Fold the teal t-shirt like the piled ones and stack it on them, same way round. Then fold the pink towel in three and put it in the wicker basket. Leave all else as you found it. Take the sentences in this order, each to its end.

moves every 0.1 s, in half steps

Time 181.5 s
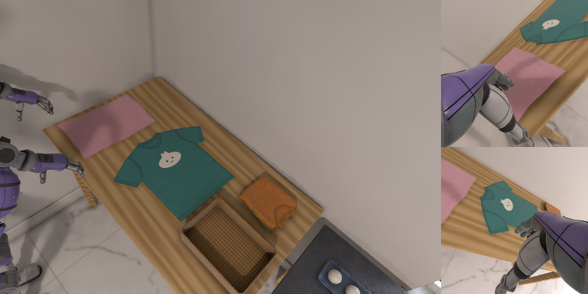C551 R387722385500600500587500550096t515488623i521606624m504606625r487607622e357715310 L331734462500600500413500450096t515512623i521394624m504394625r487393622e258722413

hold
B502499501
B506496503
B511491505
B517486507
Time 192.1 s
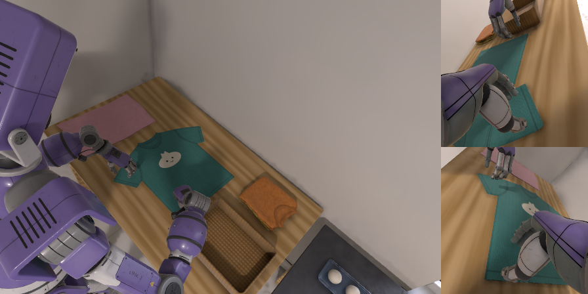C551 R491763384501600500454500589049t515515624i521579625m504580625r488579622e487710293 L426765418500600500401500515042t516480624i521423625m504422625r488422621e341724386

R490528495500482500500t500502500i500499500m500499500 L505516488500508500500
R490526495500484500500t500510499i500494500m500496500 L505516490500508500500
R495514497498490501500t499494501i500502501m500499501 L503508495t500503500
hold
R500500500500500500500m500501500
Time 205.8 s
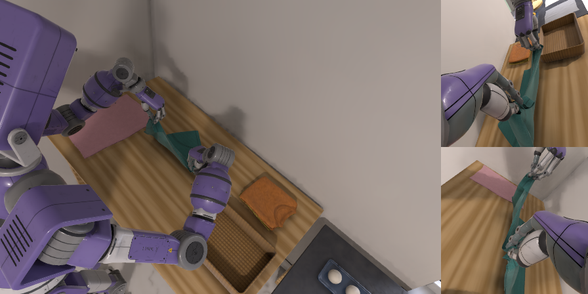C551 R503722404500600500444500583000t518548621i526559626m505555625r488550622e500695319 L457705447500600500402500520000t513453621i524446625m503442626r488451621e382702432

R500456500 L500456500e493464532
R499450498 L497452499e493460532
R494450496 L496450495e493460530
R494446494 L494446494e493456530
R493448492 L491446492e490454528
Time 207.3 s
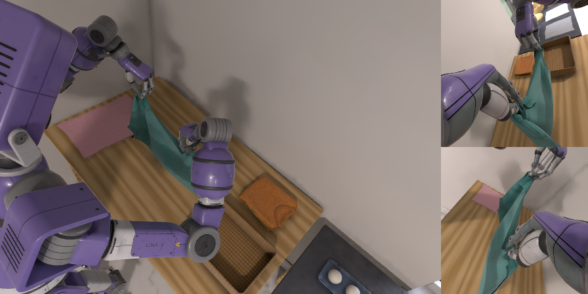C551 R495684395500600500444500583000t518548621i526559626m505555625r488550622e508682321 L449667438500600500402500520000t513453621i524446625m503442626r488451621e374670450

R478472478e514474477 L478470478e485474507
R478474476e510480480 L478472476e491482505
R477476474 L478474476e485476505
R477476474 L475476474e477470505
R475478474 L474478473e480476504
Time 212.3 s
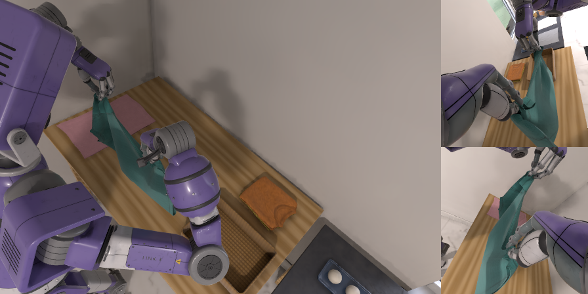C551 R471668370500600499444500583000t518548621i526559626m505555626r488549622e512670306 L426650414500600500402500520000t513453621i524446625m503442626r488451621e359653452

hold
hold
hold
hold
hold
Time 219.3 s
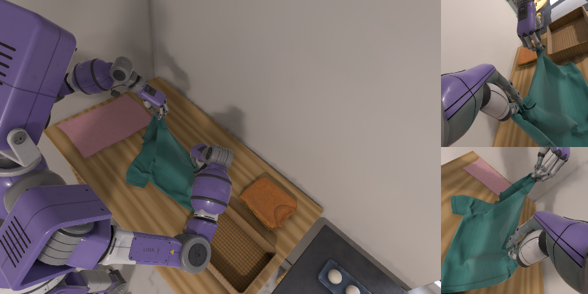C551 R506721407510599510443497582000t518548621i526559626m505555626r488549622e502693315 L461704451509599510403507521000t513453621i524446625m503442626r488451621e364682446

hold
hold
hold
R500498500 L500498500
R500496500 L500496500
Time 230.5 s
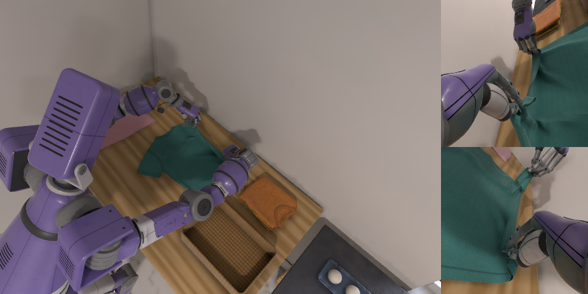C551 R544764446518597519444495582000t518548621i526559626m505555626r488549622e506715363 L494747483514598514403511521000t512453621i524446625m503442627r488451621e401721453

R496504493499500503500 L481508474495500504500
R496506493497500503500 L481514474496500506500
R494504494 L483520474496500506500
R494504494499500503500 L484524476495500504500
R496506493499500503500 L484526476495500504500
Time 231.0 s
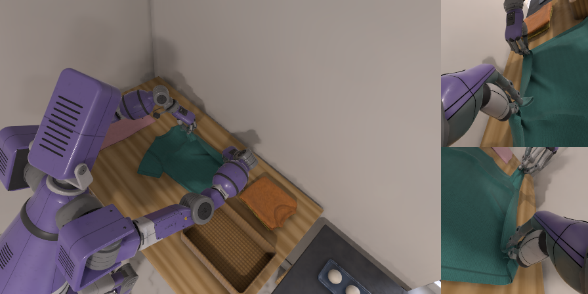C551 R543765444516597517444495582000t518548621i526559626m505555626r488549622e506718360 L489752475510599511402507520000t512453621i524446625m503442627r488451621e396725453

R496508495 L484526476495502504500
R496506495498500501500 L484528478495502504500
R496506495496500501500 L485528480495500504500
R496506495 L485526480496500506500
R497506497 L486522483495500504500
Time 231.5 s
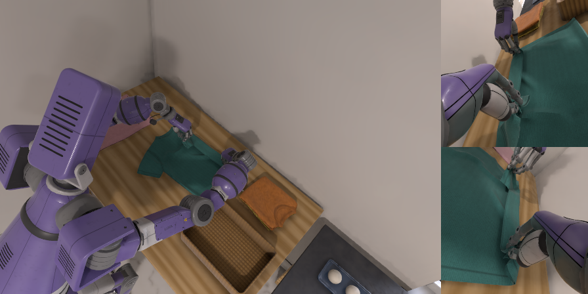C551 R541767442515598515444496583000t518548621i526559626m505555626r488549622e506719359 L485759469506600506402504520000t512453621i524446625m503442627r488451621e392729452

R497506497499500503500 L487524485495500504500
R497506497 L489522487495500504500
R497506497 L490522488495500504500
R497506497 L493522490497500503500
R497506499498500501500 L493520490497500503500
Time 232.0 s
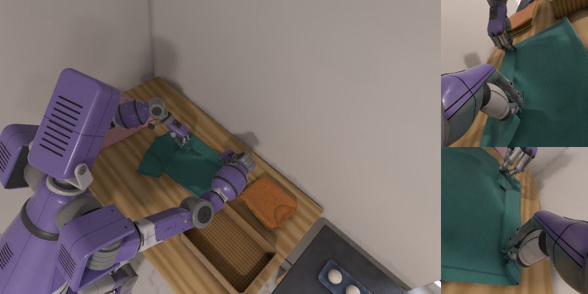C551 R541769441514598514444496583000t518548621i526559626m505555626r488549622e506721358 L482765466503600502402502520000t512453621i524446625m503442627r488451621e389732451

R499506498 L493520490497500503500
R497504499 L493520492497500503500
R497506499 L494520494497500503500
R499506498499500503500 L494520494
L496512495499500503500
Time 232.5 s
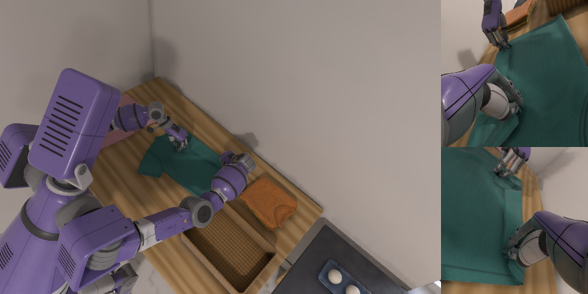C551 R540771441513598513444497583000t518548621i526559626m505555626r488549622e506721359 L480770464500600500402500520000t512453621i524446625m503442627r488451621e388735450

hold
hold
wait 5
R501500497 L500502500
R503502495t501518490i494481492m500491495r500502500 Lt506481490i496515493m501512494r500498500
R504502494t499500499i495492497m499500498r499508500 Lt504499499i496503498m501503497r499492500
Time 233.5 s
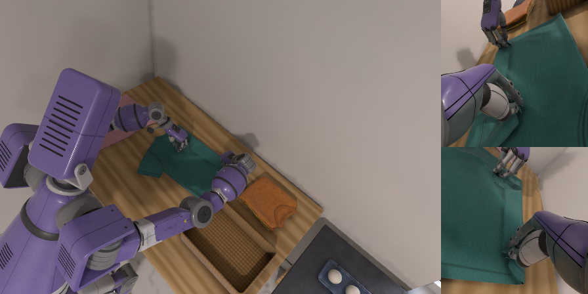C551 R541771440513598513444497583000t517548621i523560626m504555625r488551622e506721359 L480770464499600500402500520000t512453621i524446625m503442626r488450621e388735450

R504502494t498490503i497497499m499502500r500508500 Lt503509503i497499500m501501499r500492500
R504500494t498482503i499504499m500509500r500508499 L500502500t503517503i497492500m501495499r500489500
R503502495t499487503i499501499m500505500r500504500 Lt504512503i498496500m501499499r500496500
R503502495t500488501i499507500m500507500r500508500 Lt502512501i499491500m500494500r500493500
R504502494t500497500i500502500m500502500r500505500 Lt500503500i500497500m500498500r500497500
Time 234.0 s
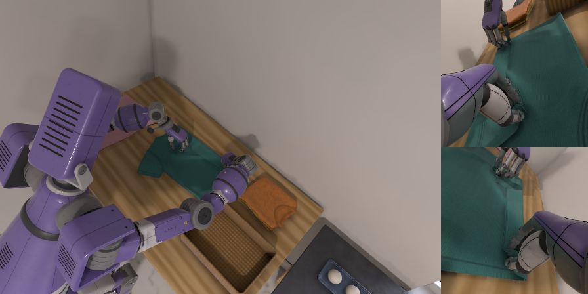C551 R542771439513598513444497583020t515529625i521563625m504564625r488563622e507721358 L480771464499600500402500520019t516471625i520437625m504438625r487438621e388735450

R504500494t500494500i500507500m500506500r500508500 L500502500t499505500i501493500m500493500r500492500
R504500494t500499500i500502500m500502500r500503500 Lt499500500i501499500m500498500r500497500
R504502492t500494500i500507500m500507500r500507500 Lt500506500i500494500m500493500r500493500
R502500493t500490500i500510500m500510500r500510500 L500498500t500510500i500490500m500489500r500490500
R498486492i500510500m500510500 L500486500t500510500i500490500r500490500
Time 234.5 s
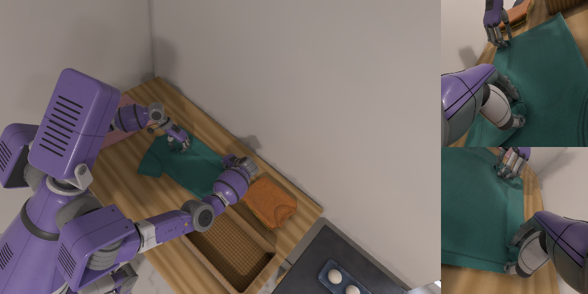C551 R542771437513598513444497583039t515520625i521574625m504574625r488574622e507722356 L480771464499600500402499520038t515479625i521427625m504426625r487426621e388735449

R493474492r500506500 L500472500
R493466492r500502500 L500466500
R493466492 L500466500
R491466492500500500500 L500466500e499482511
R493468492 L500466500
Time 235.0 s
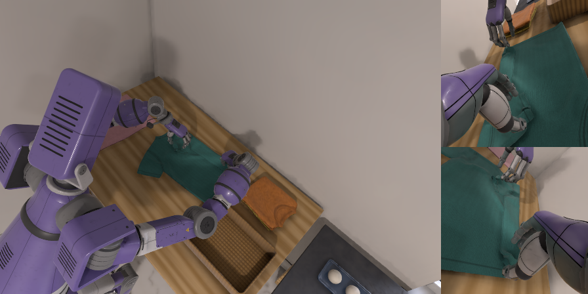C551 R540762435513598513444497583046t515517625i521577625m504578625r487578622e510723351 L480762464499600500402500520045t515483625i521423625m504423625r487422621e388731452

R493466492 L500466500
R493468492 L500468500
R494480496 L498480501
R497494499
hold
hold
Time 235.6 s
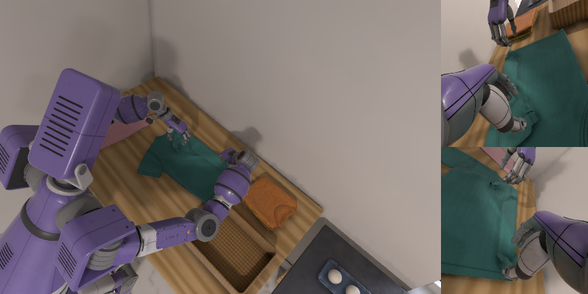C551 R539756433513598513444497583046t515517625i521577625m504578625r487578622e511723349 L480756464499600500402500520045t515483625i521423625m504423625r487422621e389729453

hold
R496496495499506503500 L493496492500492500500
R491490490499514503500 L485492486500486500500
R489488487499518504500 L479490481502482499500
R489488487497518505500 L479490481500482500500
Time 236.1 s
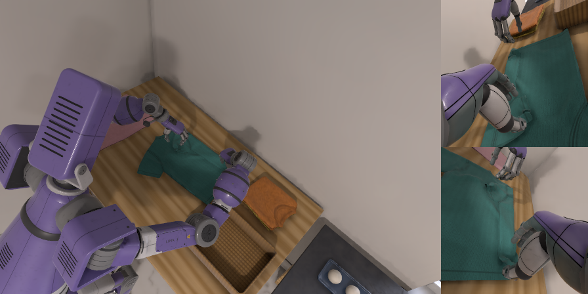C551 R537754431512599511453496588046t515517625i521577625m504578625r487578622e512725345 L476754460500600500400500509045t515483625i521423625m504423625r487422621e385730453

R487492485497518505500 L479492481500482500500
R487492485497520505500e505508471 L477492480500480500500
R486494483498522507500 L476494478500478500500
R488494483498522507500t500502500i500497500m500497500r500498500 L476494478500476500500t500498500i500502500m500502500r500502500
R486496481496524508500t501506499i500498500m500499500 L474496477500474500500
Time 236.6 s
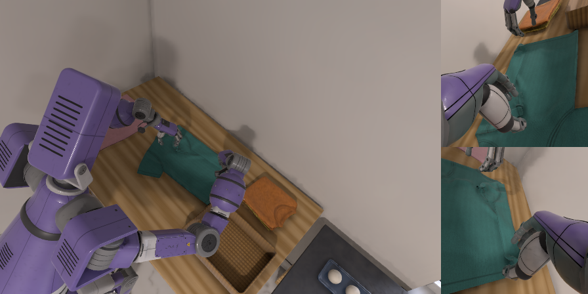C551 R534752427508599506472496596044t515518624i521576625m504576625r488577622e513728338 L470752455500600500401500488043t515482625i521424625m504424625r487423621e377731453

R483494480496526508500t500502500m500498500 L474494477500474500500
R484496478496526508500i500499500 L473496475500474500500
R484498478496526508500 L472498473500472500500
R483500478496528508500 L472500473500472500500
R482500476496530508500 L471500474498470501500
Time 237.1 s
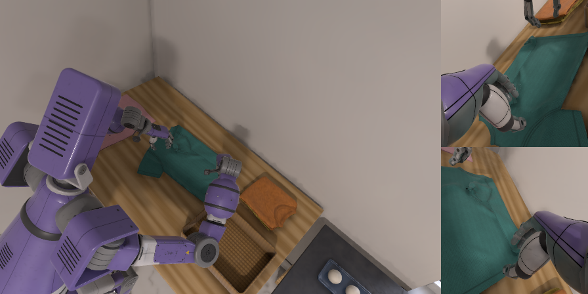C551 R529752421502600501498499600041t515519624i521575625m504575625r488576622e513732331 L462752448501600501407501462041t515481625i521425625m504425625r487424621e372733451

R482500476497528505500 L472500473498470501500
R484502476499528503500t500502500i500498500m500497500r500497500 L475502474500470500500t500498500i500503500m500503500r500503500
R484508476499530503500t500506499i500497500m500499500 L475508474501470502500t500494499m500501500
R482512476499530503500t500502500i500498500m500498500r500498500 L475512474501472502500t500498500i500502500m500502500r500502500
R482516476500528500500t500504500i500498500r500497500 L476518476500474500500t500496500i500502500r500503500
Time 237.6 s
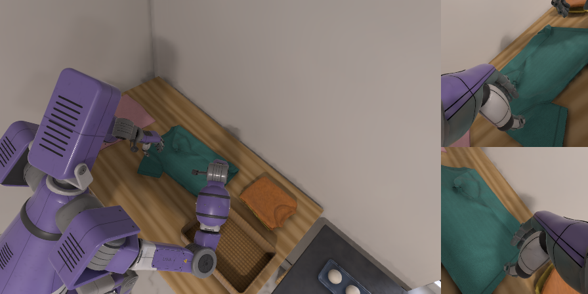C551 R524753414500600500526500597035t515522624i521572625m504573625r488573622e511736324 L455754441501600500421501438035t515478624i521428625m504427625r487427621e371737449

R484520478500526500500t501513497i500492498m500495499 L479520480500474500500t501487497i500508498m500505499
R485524480500524500500t500501500i500499500m500499500 L479522480501476502500t500499500i500501500m500501500
R487526479500522500500t500507498i500495499m500497499 L481526481501476502500m500501500e503516491
R488526481498522501500t499493502i500503501m500500501 L484526482500478500500i500497501
R488524483498522501500t500495501 L484526484500480500500
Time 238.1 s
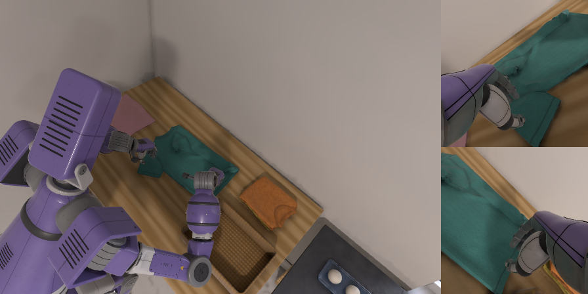C551 R520760408500600500547500588027t515527624i521568625m504570625r488571622e508741318 L450760436501600501438501422031t515476624i521429625m504429625r487429621e371742445

R486524483500520500500 L484526484498480501500
R488526483500518500500 L487524485498482501500
R490526482500518500500 L487524485501482502500
R491522486500516500500 L487522487501484502500
R494512494 L493514492500492500500
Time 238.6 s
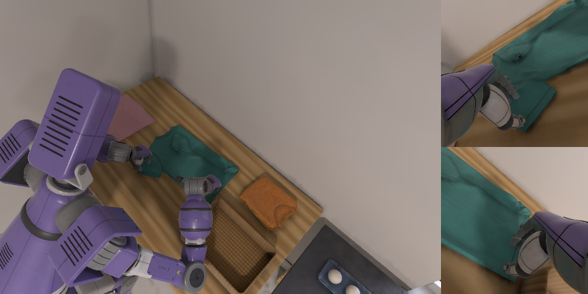C551 R517766404500600501561500579032t515524624i521570625m504570626r488571622e504746314 L446767432500600500451500413032t515476624i521429625m504429625r487429621e371747441

R497504499
R500500500
hold
L500502500
R500506500 L501506502
R503510501500502500500 L501510504
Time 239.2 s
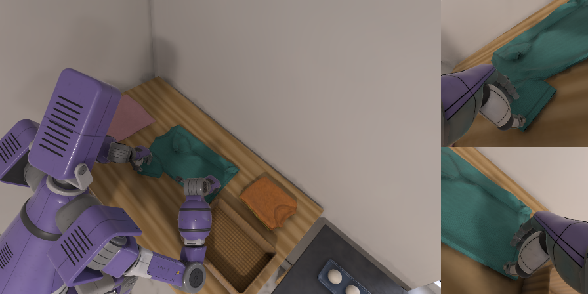C551 R517767404500600500561500579032t515524624i521570625m504570626r488571622e504746314 L446767432500600500451500413032t515476624i521429625m504429625r487429621e370748440

R503514501 L501514504501498502500
R501516502 L499516504
R501518502498500501500 L501516504
R503518501 L502516506
R503516501 L502514506
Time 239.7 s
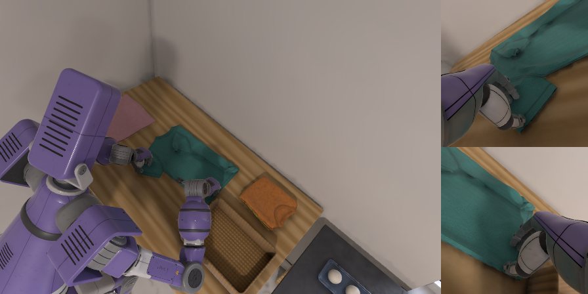C551 R518772404500600500562501579032t515524624i521570625m504570626r488571622e503747314 L446772434499600500452500412032t515476624i521429625m504429625r487429621e369748440

R500512500 L501510504
R500506500 L501506502
hold
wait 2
L500502500
R500502500
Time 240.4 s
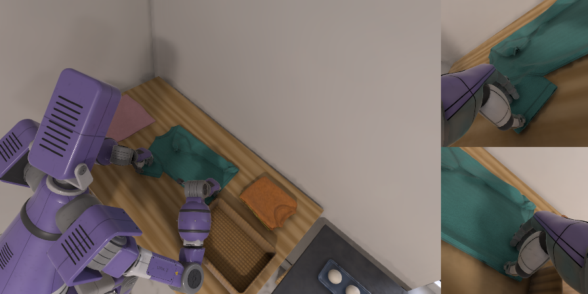C551 R518773404500600500562500579032t515524624i521570625m504570626r488571622e502748313 L447773434500600501452500412032t515476624i521429625m504429625r487429621e368748439

R500504500 L500504500
R500504500 L500504500
R500504500 L500504500
L500506500
R500504500
R500506500t500499500 Lm500500501
Rt500503500i500499500m500499500r500496500 Lt500498500r500504500
R501504502t501511498i500495499m500497499r500494500 L501506502t501490498i500505499m500502499r500505500
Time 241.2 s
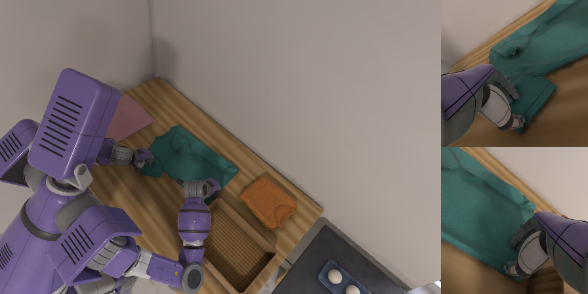C551 R518773404500600500562500579031t515524624i521570625m504570625r488570622e502748313 L447773434500600501452500412032t515476624i521430625m504430625r487430621e368748439

R503504503t502521494i500489497m500494498 L501506504t502479494i499511497m500505498
R504504505t503530488i500482495m501490497r500497500 L502504506t503469489i499517495m500509497r500502500
R504504505t503526488i500484494m501491497r500497500 L502504506t503473488i499516495m500509498r500502500
R503502503t502516493i499488496m500493498r500497500 L501504504t502483492i500512496m500507498r500503500
R503502503t501516493i499487496m500494499r500497500 L501504504t502484492i500514496m500505499r500504500
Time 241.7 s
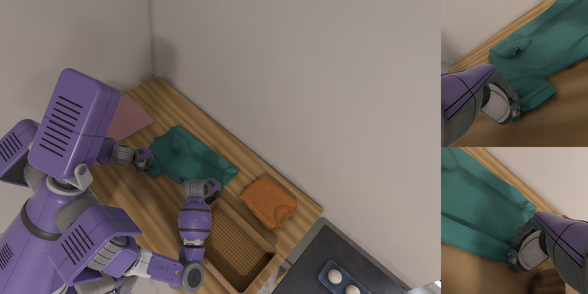C551 R519774405500600500562501579000t517546618i521560623m504560622r488563621e502748314 L447774435500600501452500412000t516454619i520440623m504439622r487436621e368748439

R504502505t502517492i499486495r500497500 L504504505t502483492m500505499r500504500
R504504505t502518491i500484494m500494498r500496500 L504504505t502482491i499515495m500505499r500504500
R504506505t502519491i499483494m500493498r500496500 L504506505t502480490i499516494m500505499r500504500
L502506506i499517494m500505499
R503506503t502520490i499482493m500493498r500498500 L502506506t503479490m501505499r500502500
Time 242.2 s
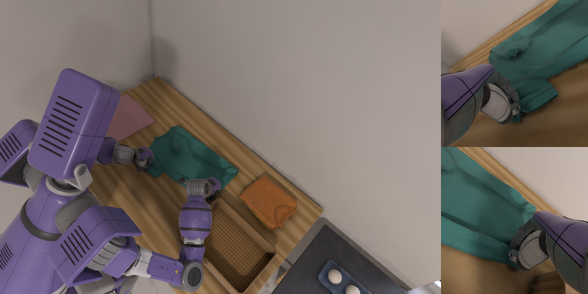C551 R519774406500600500561500579000t517546620i520560624m504557623r488557622e502748315 L448774436500600501452501412000t517454620i521440624m504443623r487442621e368748440

R504506505t503521489i500481493m500492497r500498500 L502506506t503479489i499518493m501506498r500502500
R504506505 L502506506t503478489i500519493r500502500
R503506503t502522489i499481493m501492497r500498500 L502506506t503478488m500506497
Ri498481492 Lt503477488m500507497r500501500
R501504502t503523488i498481492m501492497r500498500 Li497520492m500506498r500501500
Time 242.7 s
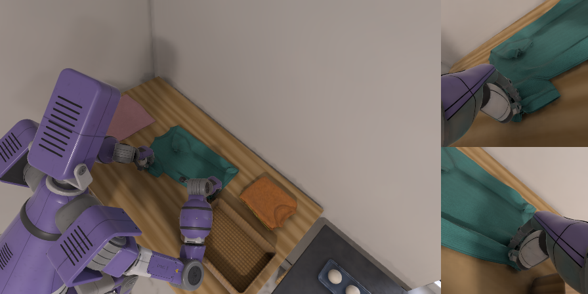C551 R520773407500600500561500579000t516546620i522558625m504556624r488554622e502748316 L448773437500600501452501412000t518454620i523441625m504445622r487444621e368748440

Rt503524487m501491496 Lr500502500
Ri498480491 Lt502476487m500505498
Ri496481492r500499500 Li500521491
Lt503475487m501505498r500501500
Ri500480491
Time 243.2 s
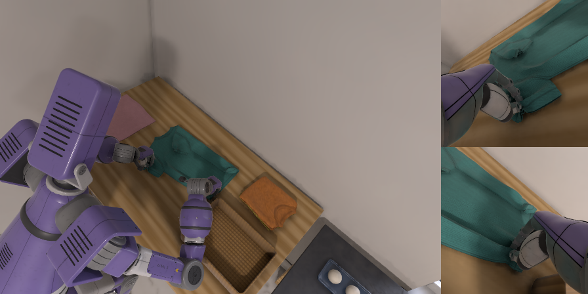C551 R520773408500600500561500579000t514546620i518558625m505556624r488553622e502748316 L448773437500600501452501412000t520453621i528442625m504448622r487446621e368748440

Ri502479491m500491496 Li492519492m500504499r500501500
Lr500501500
Li493519492
Lt504478487i496521491m501506497r500501500
hold
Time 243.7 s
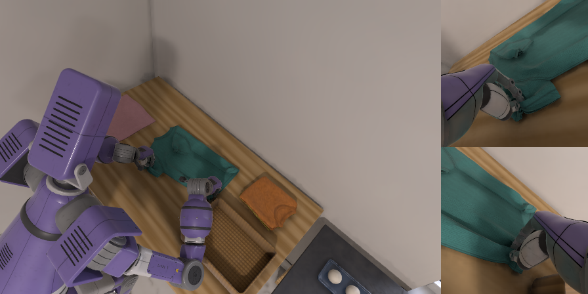C551 R520773408500600500561500579000t514546621i518558625m504556624r488552622e502748316 L448774437500600501452501412000t517450620i529446624m503446623r487448621e368748440

Li490515493m501507497r500501500
hold
Li493517492
Lt505479488i498521491
hold
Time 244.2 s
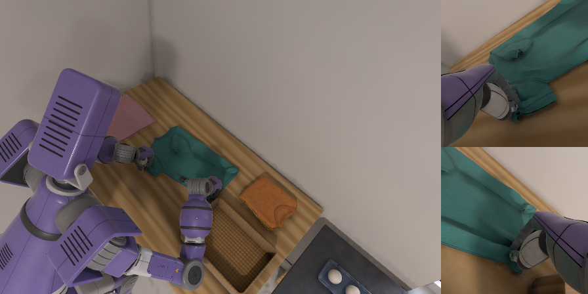C551 R520773407500600500561500579000t514546621i518558625m504556625r488552622e502748316 L448773437500600501452501412000t514449619i521443625m502445624r487449621e368748440

Lm502509496
Lt504478488m502510496r500501500
hold
L502504499
R500502500 L502496499t503478487
R500498500 L503484501498500501500
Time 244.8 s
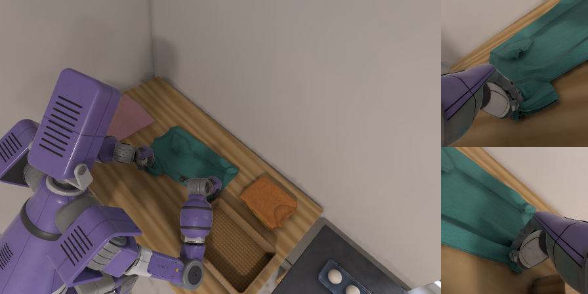C551 R520773407500600500562500579000t514546621i518558625m504556625r488552622e502748316 L448773437500600501452500412000t516448620i527445625m504444625r487450621e368748440

R500496500 L504476505
R500492500 L504474505r500501500
R501490502 L504474505
R503492501t505525487 L506474506
R503492501 L507474508
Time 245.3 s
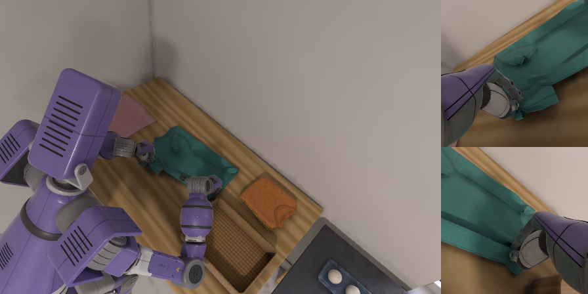C551 R520771408500600500561500579000t514546621i518559625m504556625r488552622e503747317 L449766439500600500452500412000t516448620i527445625m504444625r487450621e372746442

R503492501 L507474508498500501500
R501492502m501490495r500499500 L507474510
R501492504i502478491 L507476510
R501490504 L509476514
R503492503t505525486m500489495 L511476515500502500500
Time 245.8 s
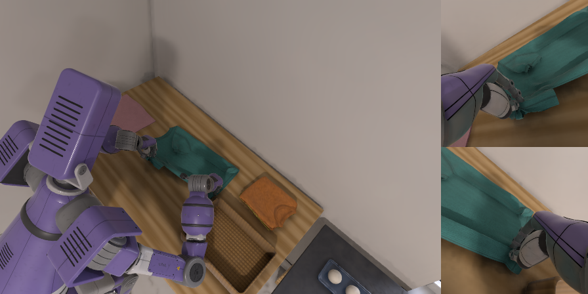C551 R521769408500600500562501579000t515546621i520558626m504556625r488552622e504746318 L451759442500600499452499412000t516448620i527445625m504444625r488450621e376744444

R503492503 L514474517
R503492503i499478490r500499500 L517474520500502500500
R504492505 L521472525500502500500e518478515
R504492507t504525486 L521474525500504500500
R505492509499500498500i496480491 L521476527
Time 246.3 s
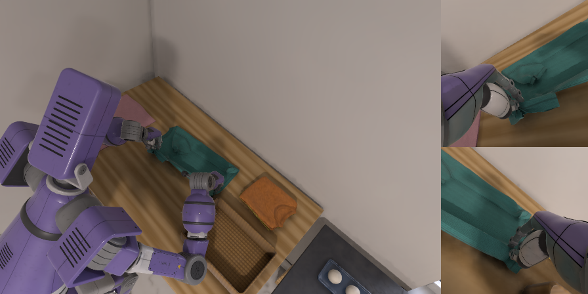C551 R522767410500600500562500579000t516547621i524556625m503555625r488551622e504745320 L456752447499600499450499414000t516448620i527445625m504444625r488450621e381739447

R507492508 L524478530500502500500
R507492508 L524482530500504500500
R507494508t506525486m502490495 L524488530
R507496510 L525492532501502497500
R507498510 L522500531502504499500
